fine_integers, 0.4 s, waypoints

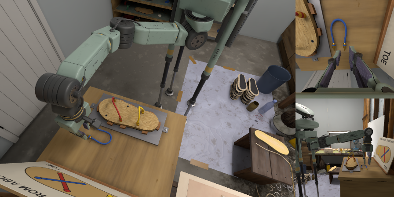R 861 -122 907, 2 -8 -100, 98 19 0, 24. Camera 935 167 1438, -50 -27 -82, -54 84 5
86074,-12175,90684,19605,23666,-824,2369

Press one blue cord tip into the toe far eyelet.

86150,-12323,90032,19608,23586,-811,2369
